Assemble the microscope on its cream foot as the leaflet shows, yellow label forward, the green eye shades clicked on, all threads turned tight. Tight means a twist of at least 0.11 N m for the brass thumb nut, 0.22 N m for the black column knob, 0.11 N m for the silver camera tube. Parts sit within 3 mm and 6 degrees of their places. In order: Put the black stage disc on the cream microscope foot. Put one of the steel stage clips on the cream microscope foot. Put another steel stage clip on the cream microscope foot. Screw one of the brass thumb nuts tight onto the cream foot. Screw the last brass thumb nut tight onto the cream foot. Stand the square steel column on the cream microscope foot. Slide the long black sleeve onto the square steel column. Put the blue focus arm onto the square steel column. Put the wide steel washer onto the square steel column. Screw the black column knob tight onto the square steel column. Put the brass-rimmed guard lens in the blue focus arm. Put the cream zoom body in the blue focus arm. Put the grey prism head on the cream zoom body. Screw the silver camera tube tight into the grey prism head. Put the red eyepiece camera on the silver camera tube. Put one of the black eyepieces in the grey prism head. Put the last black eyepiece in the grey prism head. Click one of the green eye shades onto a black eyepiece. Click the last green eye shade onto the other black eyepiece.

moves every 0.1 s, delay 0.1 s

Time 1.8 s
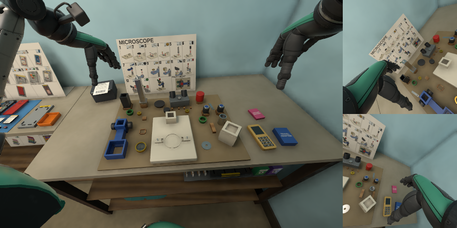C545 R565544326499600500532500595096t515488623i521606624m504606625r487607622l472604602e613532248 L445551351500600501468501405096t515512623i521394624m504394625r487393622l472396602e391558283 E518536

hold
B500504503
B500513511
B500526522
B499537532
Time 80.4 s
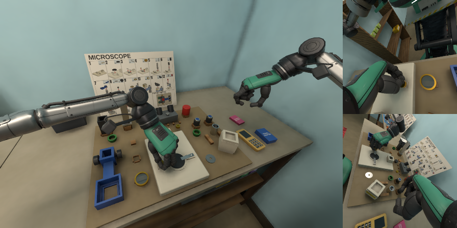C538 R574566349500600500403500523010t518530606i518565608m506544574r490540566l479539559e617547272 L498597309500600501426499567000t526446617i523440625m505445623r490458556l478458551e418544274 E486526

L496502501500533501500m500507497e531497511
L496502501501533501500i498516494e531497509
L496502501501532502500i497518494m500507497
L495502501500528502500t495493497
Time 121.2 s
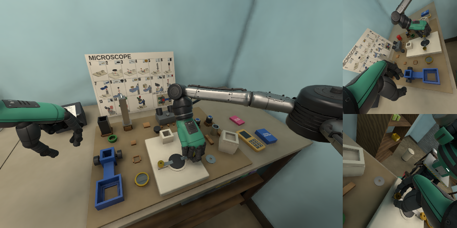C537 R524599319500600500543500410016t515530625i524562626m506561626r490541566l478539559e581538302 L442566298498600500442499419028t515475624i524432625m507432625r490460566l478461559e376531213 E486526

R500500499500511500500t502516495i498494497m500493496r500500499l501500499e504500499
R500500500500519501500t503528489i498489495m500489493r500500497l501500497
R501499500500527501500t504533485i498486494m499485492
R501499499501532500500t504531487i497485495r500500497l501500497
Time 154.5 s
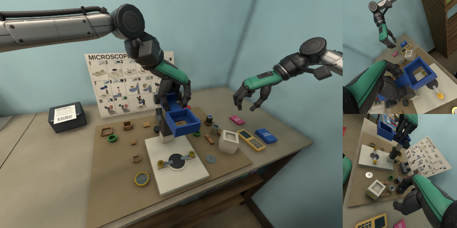C538 R574566349500600500403500524028t515525624i524568626m506568625r490540566l479539560e620535267 L506555328497600503406498465024t515472624i524433625m506433625r490457556l478458551e417516269 E486526

L500502498
hold
hold
hold
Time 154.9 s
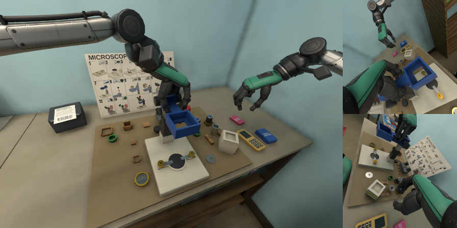C538 R574566349500600500403500524028t515525624i524568626m506568625r490540566l479539560e620535267 L506557328497600503406498465024t515472624i524433625m506433625r490457556l478458551e417517269 E486526

L500505498
L500512498
L499519499
L500521499
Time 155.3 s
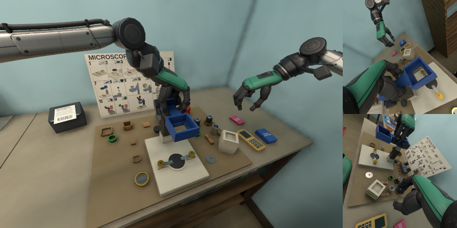C538 R574566349500600500403500524028t515525624i524568626m506568625r490540566l479539560e620535267 L506560328497600503406498465024t515472624i524433625m506433625r490457556l478458551e416518270 E486526

L500517499e499505501
L500511499
hold
hold
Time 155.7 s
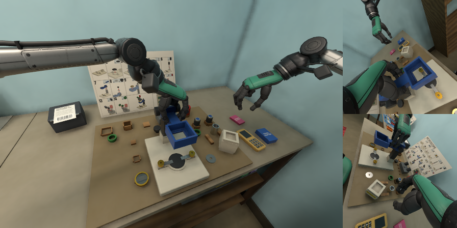C538 R574566348500600500403500524028t515525624i524568626m506568625r490540566l479539560e620535267 L506567328497600503406498465024t515472624i524433625m506433625r490457556l478458551e416520270 E486526

Lt504469488i497518494m500516494
hold
L500499499
Rt500496501i500505501m500497498
Rt499485502i497518502m499484486
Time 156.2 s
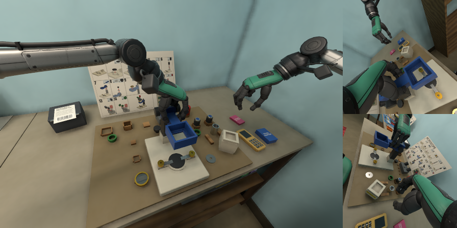C538 R574566349500600500403500524028t515525624i524568626m506568625r490540566l479539560e620535267 L506567328497600503406498466024t516472624i524433625m507433625r490457556l478458551e416520270 E486526

Rt500473501i497529500m499475467
Rt500470498i494528497m500483462
Rt501478497i494518496m501494468
Rm501500484
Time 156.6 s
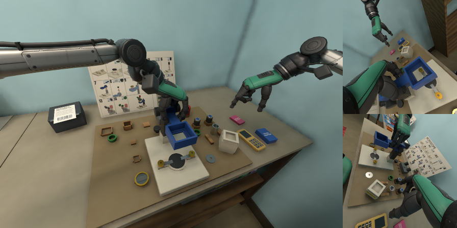C538 R574566349500600500403500524056t515499626i520597626m505544592r490540566l479539560e620535267 L506567328497600503406498466024t516472624i524433625m507433625r490457556l478458551e416520270 E486526

Rm501500492
Ri499501500
hold
hold
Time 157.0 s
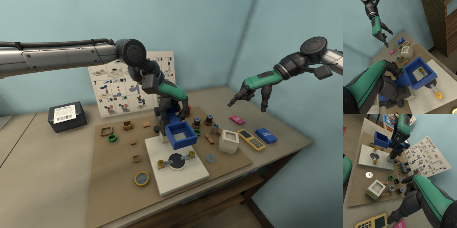C538 R574566349500600500403500524072t515488623i516606624m506544574r490540566l479539560e620535267 L506567328497600503406498466024t516472624i524433625m507433625r490457556l478458551e416520270 E486526

R496495499500497500500t500502501i500492502 L499500499t502476492i498514496m499512496
R491491500500493500500t500508502i500488502 Lt501492498i499505499m500504499
R482494500500486500500t500512501i500489501 L499499499t500501500i500499500m500499500
R475501499500479500500t500513501i500489494 Lt500501500i500499500m500499500
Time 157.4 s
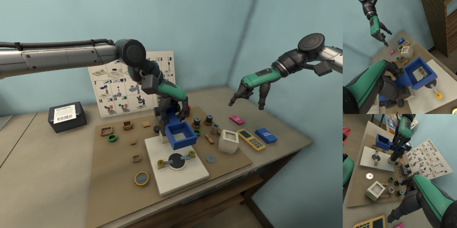C538 R571564349500600500401500517062t515492624i515595626m507544574r490540566l479539560e619534269 L506567328497600503406499466026t516473624i523432625m507432626r490457556l478458551e415520270 E486526

R470510496500473500500t500509500i500489489 L500499499t500501500i500498500m500499500
R469516493500470501500i501489483 L500497499t500502500i500498500m500498500
R470520490500469501500t500501497i500497493 L501492498t500507500i500495500m500495500r500501501l500501501
R472523487500469500500t500505493i500497494e481501521 L500485498t500506500r500503503l500500503
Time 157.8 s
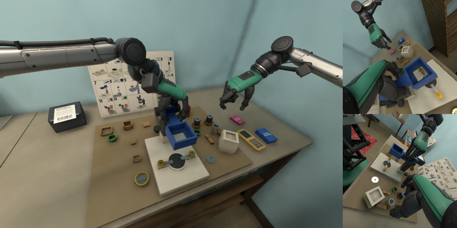C538 R559569347499600500403499477043t515504625i516580611m507544574r490540566l479539560e613534279 L506566328497600503406498465031t516475624i524429626m507429626r490457556l478458551e416520270 E486526

R475525483500469500500t500511484e483502518 L495478495500498500500i500499500m499498500r500502506l500501503
R479525480500469500500t501512491i500497499l500500499e485504515 L488472491500496500500t500501500l501502506
R482527478500469500500t500511501i501490496m500500498r500500498l500501498e486507514 L475469485500492500500r500500503
R484526477500469500500t499497501i500500499m499500500r500500501l500501500 L463467481500489500500r500500502l500500503
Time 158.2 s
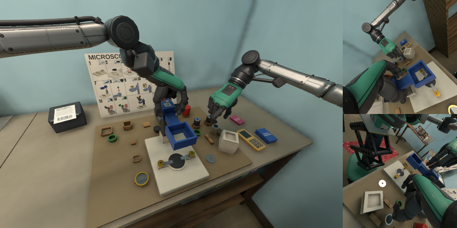C538 R549580340499600500423500436029t516516613i516577609m507544574r490540566l479539559e606535286 L502557326497600503408499462039t515480624i524427626m506426626r490460562l478461557e414517268 E486526

R487527475500469500500t499499495i500501499m500500501r500500501l500500501 L455471477499487500500r500500502l500500502
R490527474500469500500t500497492i499505501 L452474475499487499500r500500502e464492463
R494528474500469500500 L451477475499487500500r500500502e467493461
R496528474500469500500t501500497 L450478475499487500500r500500502e470497460
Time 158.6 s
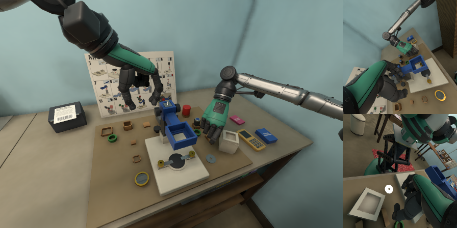C538 R544590332499600500454500411029t515516610i516576607m506544574r490540566l479539560e603538290 L486546318498600503415500447039t515480624i524427626m506426626r490460564l478461559e399511254 E486526

R498526478500472500500t500500498i500501500 L449480476499487500500e473500459
R499524482500477499500 L448482475499487500500
R499519488500484500500 L448484475499487500500
R500515492500490500500 L449487475498487500500
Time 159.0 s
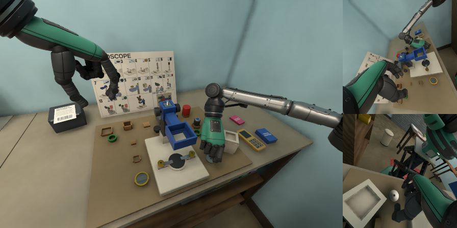C538 R543603322499600500497500400030t516516607i516578607m507544574r490540566l478539560e600542291 L462537307498600502429500430039t515480624i524427626m506426626r490460566l478461559e387512236 E486526

R501508496 L454495478498488501500
L461502481499490501500
L474507488499494501500
L486510493499497501500
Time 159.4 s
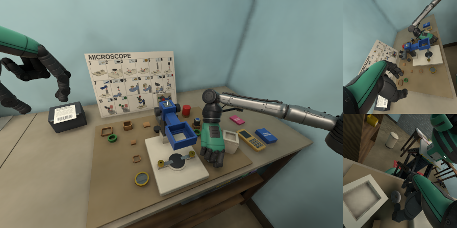C538 R543606321499600500502500400030t516516607i516578607m507544574r490540566l478539560e600543292 L444535299498600501441500419039t515480624i524427626m506426626r490460566l478461559e379518221 E486526

L495507497
hold
L500500499
hold
R500500499
hold
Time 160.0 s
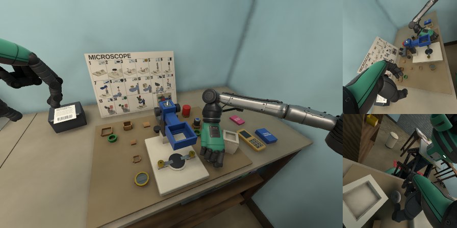C538 R543606321499600500502500400030t516516607i516578607m507544574r490540566l478539560e600543292 L441538298497600500442499418039t515480624i524427626m506426626r490460566l478461559e378521217 E486526

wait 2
R500504499
R501509499
R501512499500499500500
R501511499t500502499i500497500
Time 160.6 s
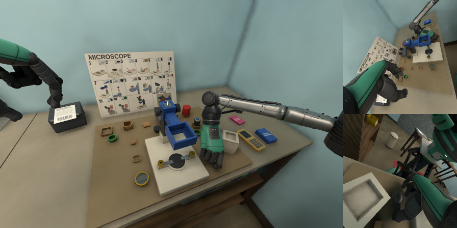C538 R543608321499600500502500400030t516516607i516578607m507544574r490540566l478539560e600544292 L441538298497600500442499418039t515480624i524427626m506426626r490460566l478461559e378521217 E486526

R500507499t501505499i501495500
R500502499t501505500
Rt501504500i501495500
Ri500495500
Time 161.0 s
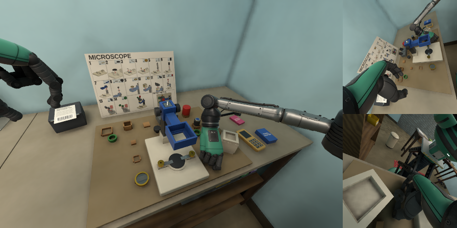C538 R543611321499600500503500400023t517521606i517574607m507544574r490540566l478539560e599545292 L441538298497600501442499418039t515480624i524427626m506426626r490460566l478461559e378521218 E486526

Rt500502500i500496501
Ri500496501
Rt500502500i500496501
Rt500503500i500495500
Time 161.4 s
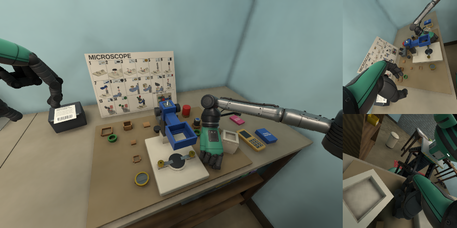C538 R543611321499600500503500400019t517523606i517570607m507544574r490540566l478539560e599545292 L441538298497600500442499418039t515480624i524427626m506426626r490460566l478461559e378521218 E486526

Rt500499500i500499500
Rt500502499i500498499m500500499r500500499l500500499
Rt501504498i501495498m500500497r500500497l501500497
Rt500503499i500497499
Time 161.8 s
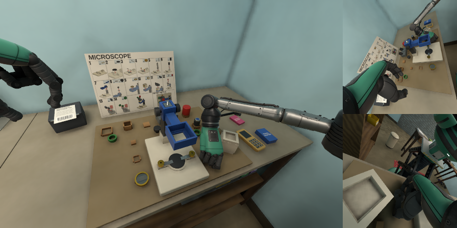C538 R543611321499600500503500400018t517523606i517569607m507544574r490540566l478539559e599545292 L441538298497600500442499418039t515480624i524427626m506426626r490460566l478461559e378521218 E486526

Rt500503499i500496499m500500497r500500497l501500497
Rt500504499i501495499m500500497r500500497
Rt500505498i501493498m500500497r500500497l500500498
Rt500506498m500500497r500500497l500500498
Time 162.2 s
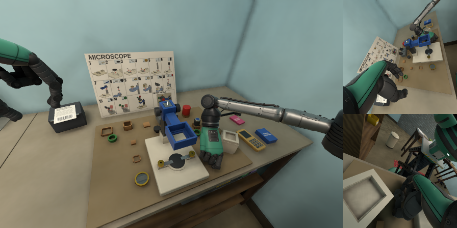C538 R543611321499600500503500400018t517524606i517569607m507544570r490540561l479539556e599545292 L441538298497600500442499418039t515480624i524427626m506426626r490460566l478461559e378521218 E486526

hold
Rm500500497r500501497l501501498
hold
R500499499m500500497l500501498
hold
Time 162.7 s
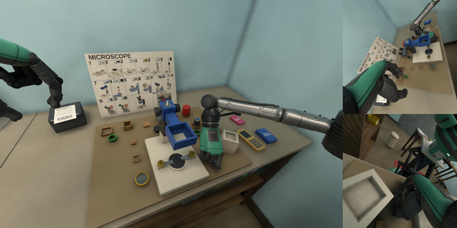C538 R543611321499600500503500400018t517524606i517569607m507544565r490541558l479540553e599545292 L441538298497600500442499418039t515480624i524427626m506426626r490460566l478461559e378521218 E486526

R500497500m500501498r499501499l500501499e498496502
R501491499500501500500 Le500497498
R500482499500503500500
R499470499500511500500r500501499l500501499
